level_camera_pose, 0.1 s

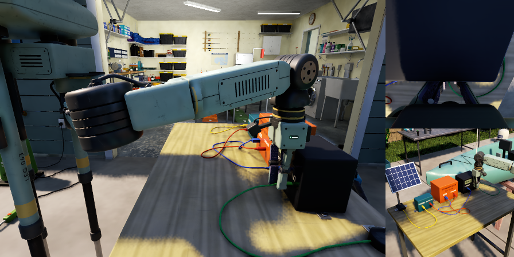R 208 261 443, 2 100 0, -5 0 -100, 11. Base. Camera 1118, 0 29 96, 100 -1 0
R552565361502600500495500400011 B500500500

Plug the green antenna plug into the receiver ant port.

R552565361503600500495500400023
